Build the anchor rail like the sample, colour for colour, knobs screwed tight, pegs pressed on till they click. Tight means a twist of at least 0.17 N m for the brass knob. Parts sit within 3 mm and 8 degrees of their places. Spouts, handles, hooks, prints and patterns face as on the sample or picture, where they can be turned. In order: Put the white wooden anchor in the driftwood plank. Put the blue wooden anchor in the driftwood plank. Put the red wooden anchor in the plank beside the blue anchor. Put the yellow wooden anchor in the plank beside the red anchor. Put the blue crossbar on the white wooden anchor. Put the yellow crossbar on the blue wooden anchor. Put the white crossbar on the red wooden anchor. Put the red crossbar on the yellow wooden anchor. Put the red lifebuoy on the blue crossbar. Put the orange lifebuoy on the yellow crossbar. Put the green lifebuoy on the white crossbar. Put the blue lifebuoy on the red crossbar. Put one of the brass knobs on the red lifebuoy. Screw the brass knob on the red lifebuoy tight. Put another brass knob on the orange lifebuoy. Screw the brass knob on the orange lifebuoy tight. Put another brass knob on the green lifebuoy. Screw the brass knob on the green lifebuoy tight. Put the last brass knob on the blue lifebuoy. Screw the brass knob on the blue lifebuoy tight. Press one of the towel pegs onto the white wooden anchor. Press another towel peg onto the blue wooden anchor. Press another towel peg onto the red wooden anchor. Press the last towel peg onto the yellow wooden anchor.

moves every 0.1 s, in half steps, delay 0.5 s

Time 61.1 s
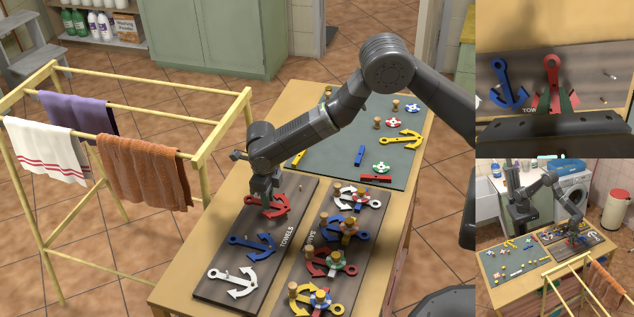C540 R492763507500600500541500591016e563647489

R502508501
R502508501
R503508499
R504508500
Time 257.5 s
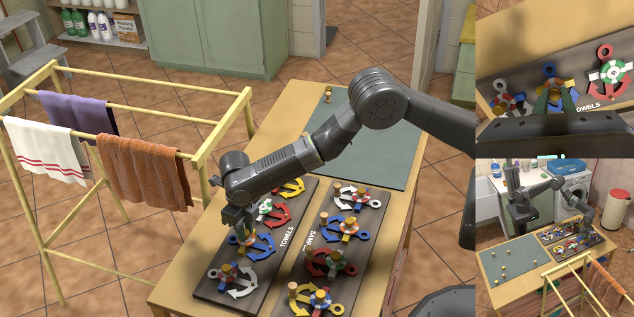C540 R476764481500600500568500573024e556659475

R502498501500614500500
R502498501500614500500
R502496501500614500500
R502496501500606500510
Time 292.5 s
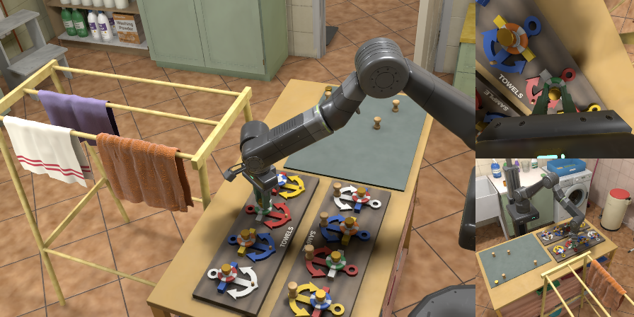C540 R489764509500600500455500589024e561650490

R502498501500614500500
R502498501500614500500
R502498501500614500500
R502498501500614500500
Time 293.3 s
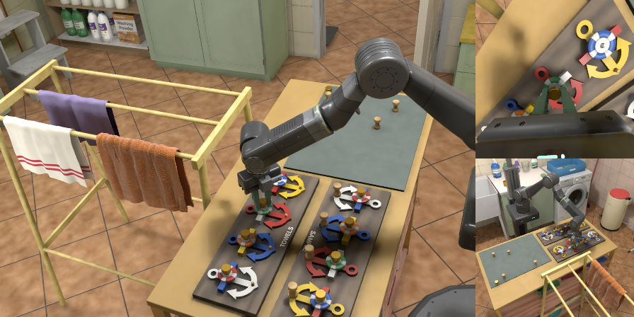C540 R488764509500600500594500534024e561650490

R502498501500614500500
R502500501500608500510
R504500501500568500507
R504500501500524500500
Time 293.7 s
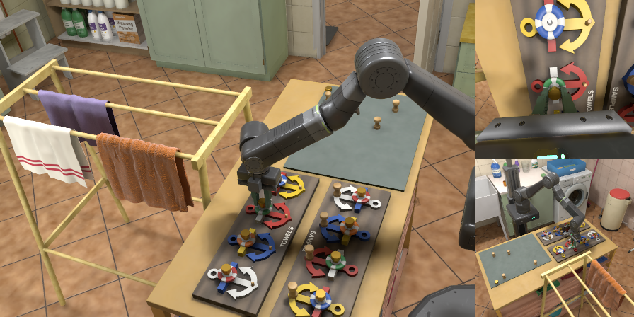C540 R488764509500600500587500451024e561650490

R502498501500504500500
hold
hold
hold
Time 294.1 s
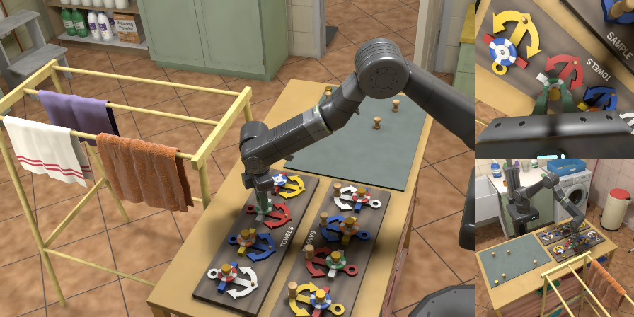C540 R488764509500600500523500403024e561651490

hold
hold
R504498501500452500500
R504498501500406500500
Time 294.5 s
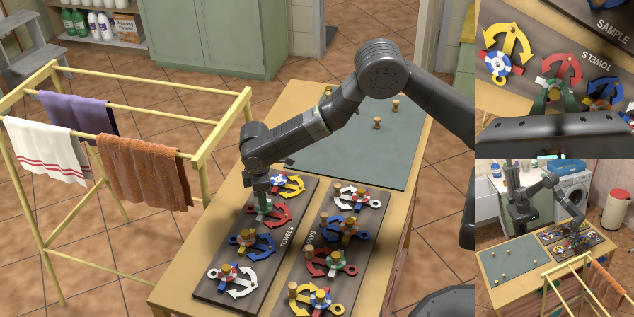C540 R488764509500600500512500401031e561651490

R504498501500388500500
R503498499499386502500
R503498499499386502500
R502498501500386500500
R502498501500386500500
R502498501500386500500
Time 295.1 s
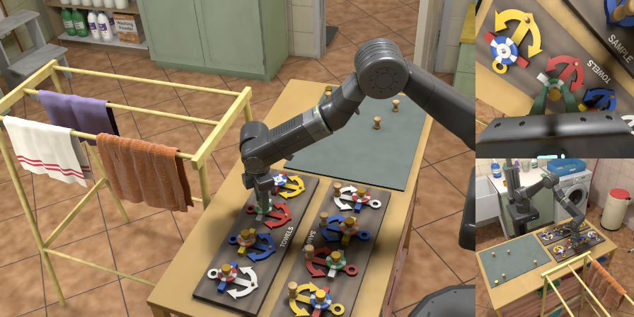C540 R488764509500600500545500410031e561651490

R504498501500386500500
R502498501500386500500
R502498501500386500500
R502498501500386500500
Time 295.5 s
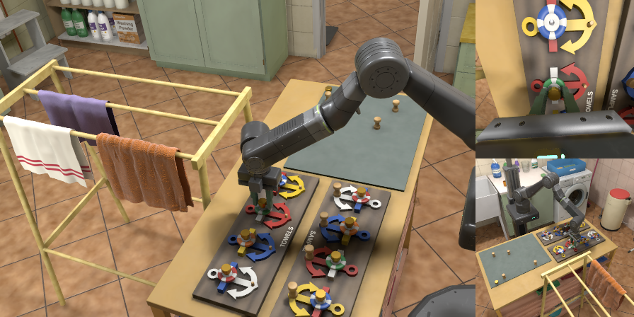C540 R488764509500600500597500474031e561650490

R504498501500386500500
R504498501500386500500
R502498501500386500500
R502498501500386500500
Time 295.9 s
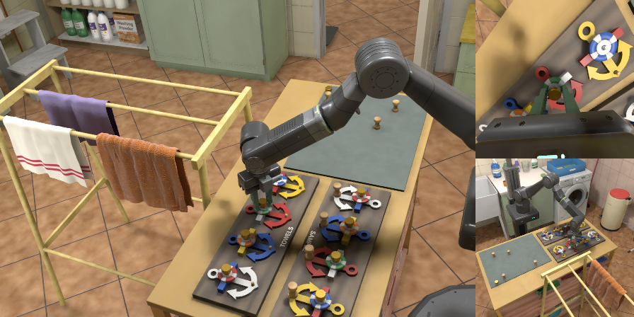C540 R488764509500600500583500556031e561650490

R502500501500386500500
R502498501500386500500
R502498501500386500500
R502498501500386500500
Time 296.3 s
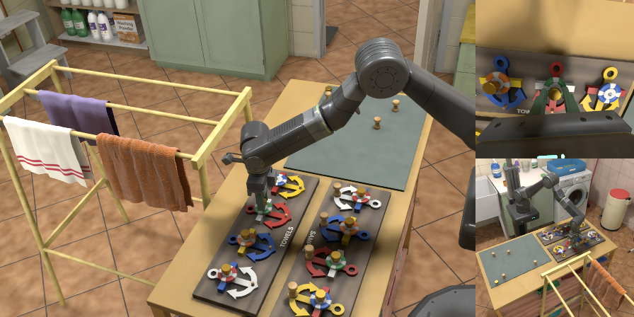C540 R488764509500600500513500599031e561650490

R504498501500386500500
R504498500499386502500
R503498499499386502500
R502498501500386500500
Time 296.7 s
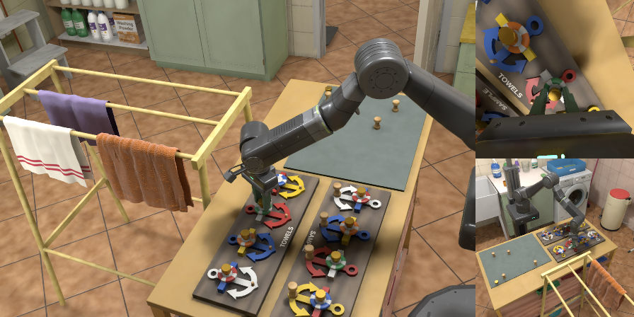C540 R488764509500600500434500575031e561651490

R502498501500386500500
R502498501500386500500
R502498501500386500500
R502498501500394500488
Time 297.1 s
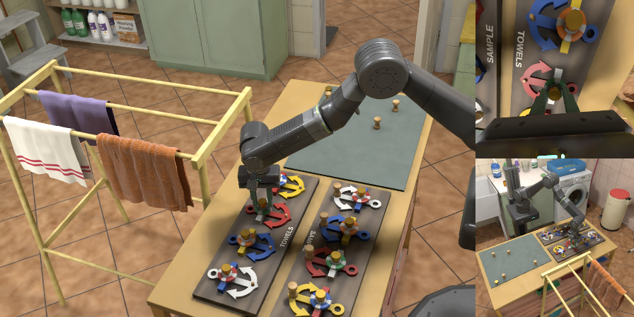C540 R488764509500600500400500500031e561650490

R504498501499432502500
hold
hold
hold
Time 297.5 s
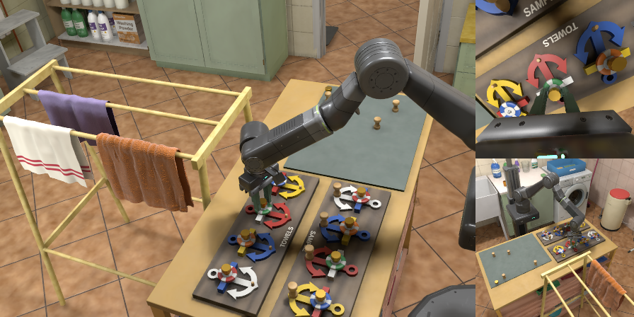C540 R488764509500600500434500425031e561650490

hold
R502498501500548500500
R502498501500594500500
R502498501500612500500
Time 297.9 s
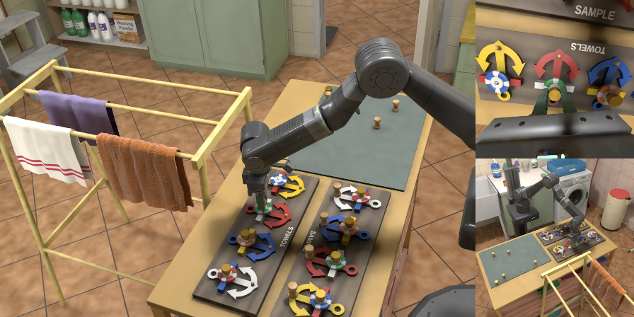C540 R488764509500600500479500402024e561650490

R502498501500614500500
R502498501500614500500
R502498501500614500500
R502498501500614500500
R502498501500614500500
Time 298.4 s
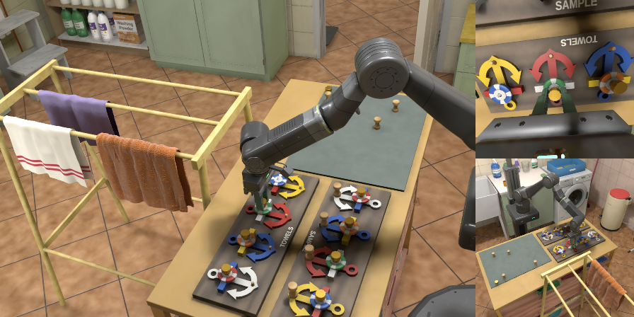C540 R488764509500600500448500415024e561650490

R502498501500614500500
R502498501500614500500
R502498501500614500500
R502498501500614500500
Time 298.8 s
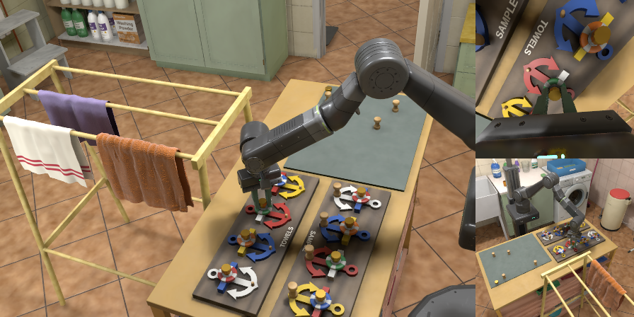C540 R488764509500600500401500483024e561650490

R502498501500614500500
R502498501500614500500
R502498501499614502500
R502498501499614502500
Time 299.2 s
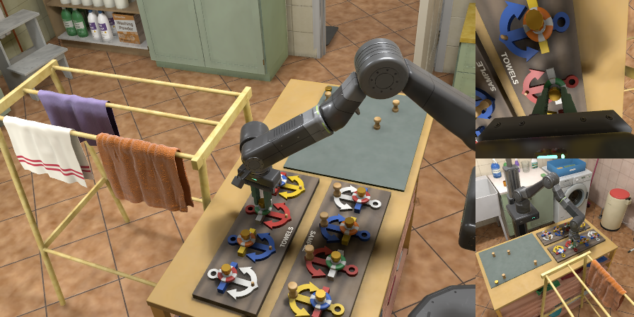C540 R488764509500600500422500563024e561651490

R502498501500614500500
R502498501500614500500
R502498501500614500500
R502498501500614500500
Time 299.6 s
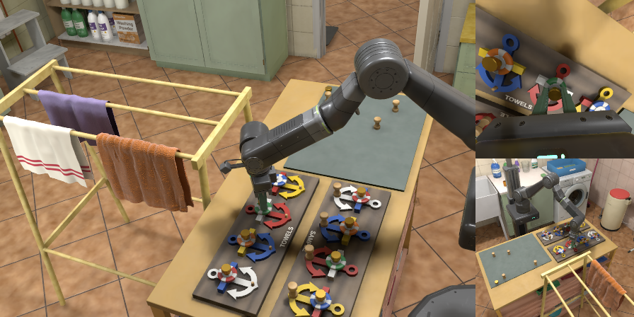C540 R488764509500600500495500600024e561651490

R502498501500614500500
R502498501500614500500
R502498501500614500500
R502498501500614500500
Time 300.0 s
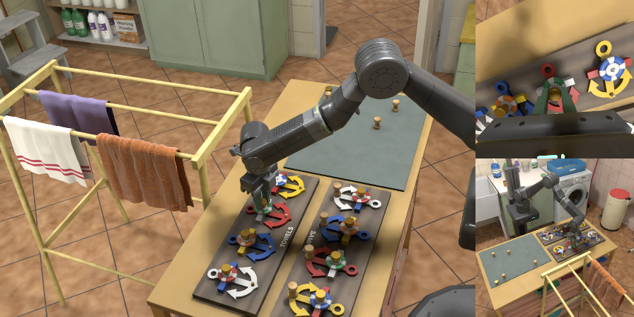C540 R488764509500600500572500569024e561651490

R502498501500614500500
R502498501500614500500
R502498501500614500500
R502498501500608500510
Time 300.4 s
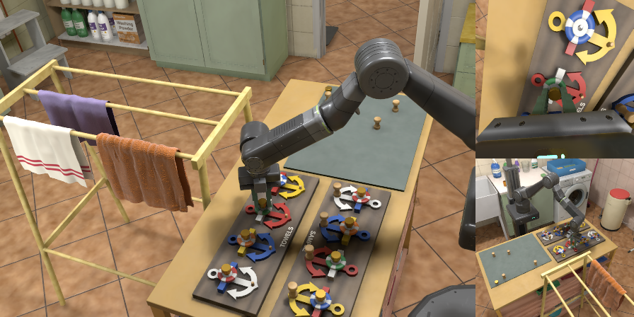C540 R488764509500600500600500492024e561651490

R502498501500568500507
R502498501500524500500
hold
hold
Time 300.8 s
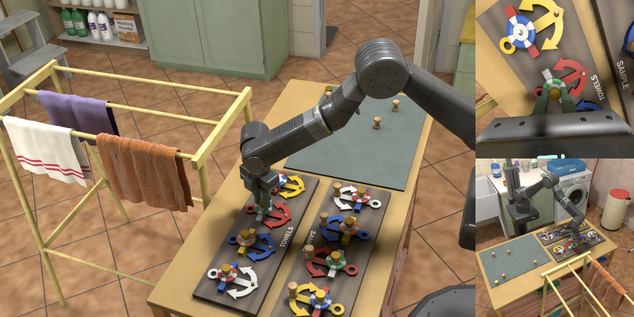C540 R488764509500600500560500420024e561651490

hold
hold
hold
R504498501500454500500
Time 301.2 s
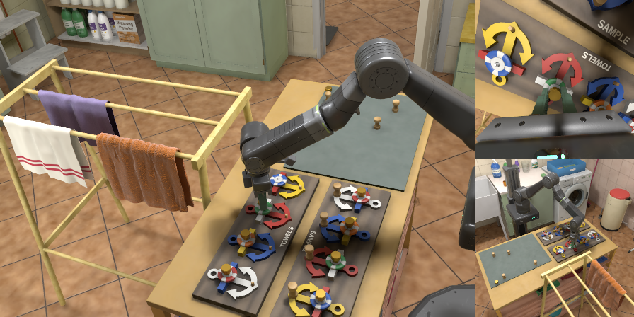C540 R488764509500600500512500401024e561651490

R504498501500406500500
R504498501500388500500
R502498501500386500500
R503498499500386500500
R503498499500386500500
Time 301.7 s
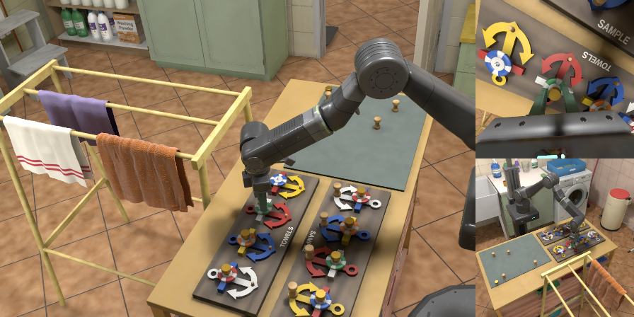C540 R488764509500600500516500401031e561651490

R502498501500386500500
R502498501500386500500
R504498501500386500500
R504498501500386500500
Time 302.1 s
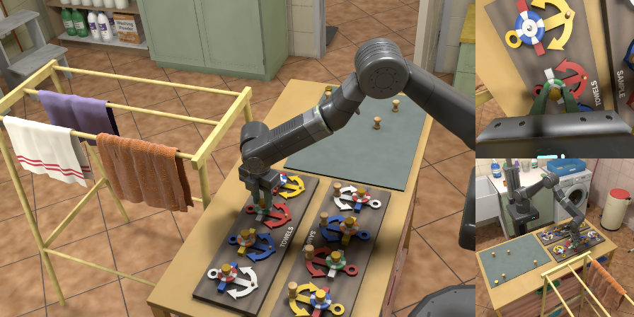C540 R488764509500600500584500445031e561651490

R502498501500386500500
R502498501500386500500
R502498501500386500500
R502498501500386500500
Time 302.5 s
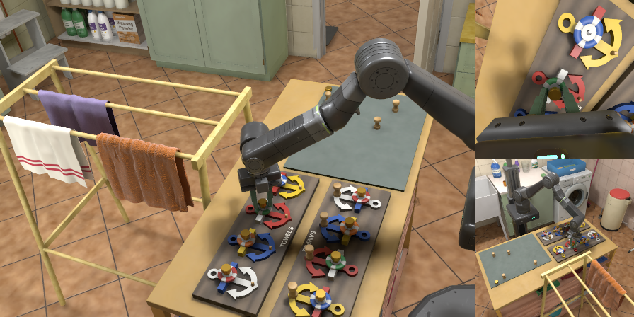C540 R488764509500600500596500527031e561651490

R502498501500386500500
R502498501500386500500
R502498501500386500500
R504498501500386500500
